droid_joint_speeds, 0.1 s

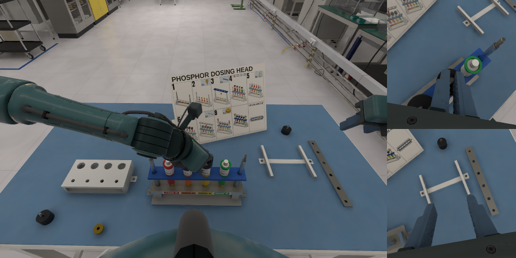R joints 77 89 -71 125 71 -74 -132, 432 -399 303, 50 -9 -86, -17 -98 0, 44. L joints 94 28 -110 123 46 -47 -117, 411 -33 219, 40 -51 -76, -78 -63 1, 7. Torso joints 480. Base. Head 0 45. Camera 111 0 611, 71 0 -70, 0 -100 0

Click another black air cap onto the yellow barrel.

[0.00, 0.00, 0.00, 0.00, 0.00, 0.00, 0.00, 0.60, -0.01, -0.01, 0.02, 0.08, -0.05, -0.08, 0.08, 1.00, 0.000, 0.001, -0.003, 0.00, 0.00, 0.00]
